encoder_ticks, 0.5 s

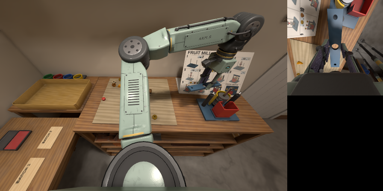R joints -11 114 78 93 -115 -100 -11, 608 -320 1007, -1 0 -100, -97 -25 1, 34. Torso joints 611. Base. Head 0 49. Camera 235 0 1338, 66 0 -75, 0 -100 0
1922,3340,2940,3103,742,913,1925,34,611,0,0,2048,2049,2601

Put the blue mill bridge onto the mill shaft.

2192,3350,2997,2810,789,854,2122,24,611,0,0,2048,2049,2600
